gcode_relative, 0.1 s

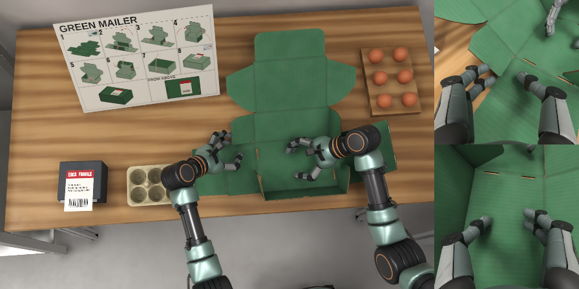R 613 -13 23, 7 60 -79, 100 1 10, 56, tips 0 -37 145, 12 35 146, -12 36 146. L 690 154 31, 36 -72 -60, -90 -43 -3, 42, tips 0 27 145, 12 -37 147, -12 -27 146. Base. Camera 330 277 1322, 28 -6 -96, -20 -98 0

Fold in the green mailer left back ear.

T1 G91 G1 X-0.2 Y0.3 Z0.1 A0.0 B0.0 C0.0 S57.9
T2 G91 G1 X-7.0 Y-3.0 Z4.3 A-0.3 B-0.7 C-2.1 S25.5
T2 M100 (thumb) 0.0 -1.0 -0.2
